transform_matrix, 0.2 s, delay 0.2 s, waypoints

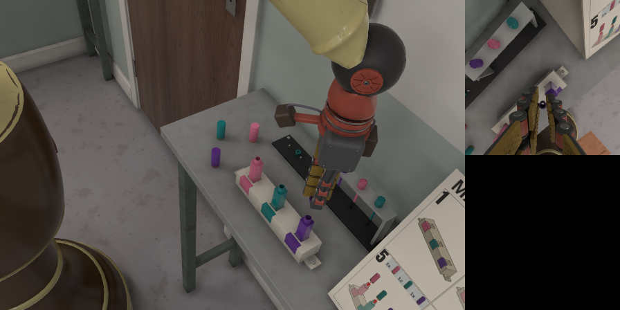R 490 -490 142, 2 2 -100, -71 -70 -3, 11. Base. Camera 92 -730 729, 43 50 -76, 81 -59 7
matrix: 0.703 -0.711 0.023 0.490 -0.712 -0.702 0.019 -0.490 0.003 -0.030 -1.000 0.142; gripper: 0.011
base: 0.000 0.000 0.000

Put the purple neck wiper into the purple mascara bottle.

matrix: 0.727 -0.686 0.017 0.480 -0.687 -0.727 0.014 -0.500 0.003 -0.022 -1.000 0.126; gripper: 0.008
